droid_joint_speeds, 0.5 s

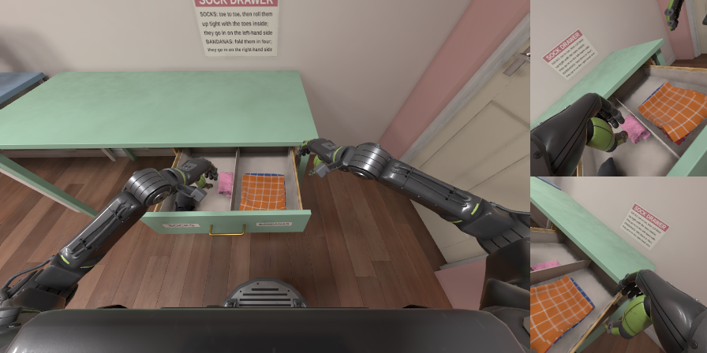R joints 49 55 -59 121 35 -52 48, 507 -138 251, 24 21 -95, 89 34 30, 56, tips 15 11 124, 21 83 125, 3 82 125, -13 83 122, -27 86 109. L joints 15 46 -25 129 31 -66 31, 457 179 214, 21 -13 -97, -92 30 -24, 12, tips 15 -33 124, 21 -61 125, 4 -60 125, -13 -61 121, -28 -63 109. Torso joints 372. Base. Head 0 52. Camera 108 0 695, 61 0 -79, 0 -100 0

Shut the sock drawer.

[0.02, -0.04, -0.02, -0.08, 0.03, 0.02, -0.04, 0.41, 0.000, 0.000, 0.000, 0.000, 0.000, 0.000, 0.000, 0.000, 0.000, 0.000, 0.000, 0.000, 0.000, 0.000, 0.000, 0.04, -0.03, -0.02, -0.08, 0.02, 0.01, -0.03, 0.87, 0.000, 0.000, 0.000, 0.000, 0.000, 0.000, 0.000, 0.000, 0.000, 0.000, 0.000, 0.000, 0.000, 0.000, 0.000, 0.000, -0.130, -0.002, 0.000, 0.00, 0.00]
